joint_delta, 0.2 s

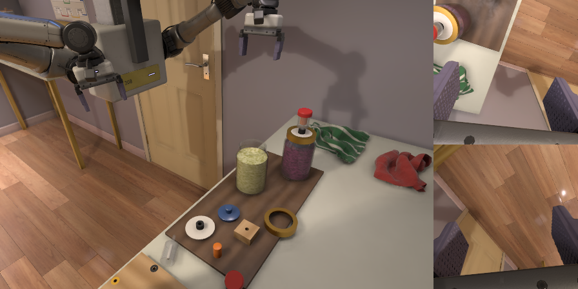R joints -4 119 22 139 -62 72 76, 318 -306 305, 12 5 -99, -37 -93 -9, 94. L joints 121 8 -110 54 -51 91 -38, 621 37 405, 0 -14 -99, -99 -17 2, 94. Torso joints 418. Base. Camera 1007 -677 595, -52 67 -53, 80 60 -2

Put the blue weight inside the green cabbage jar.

R496503503495500498497500 L499495500488499504494500 B510500500
